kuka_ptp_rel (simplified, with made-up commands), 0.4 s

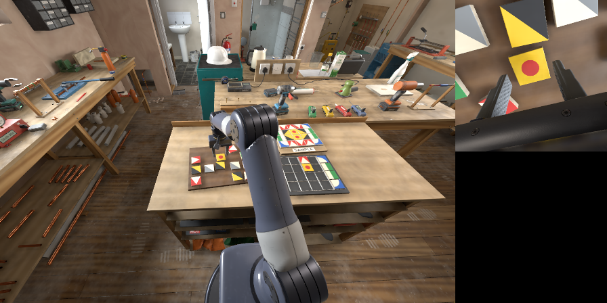R joints -19 54 61 0 64 9, 600 187 49, 1 1 -100, -17 99 0, 58. Torso joints 508. Base. Camera 22 154 674, 69 -1 -72, -1 -100 0

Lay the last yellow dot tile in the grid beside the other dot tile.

PTP_REL {A1 0.07, A2 1.10, A3 0.74, A4 0.00, A5 -1.85, A6 -0.08}
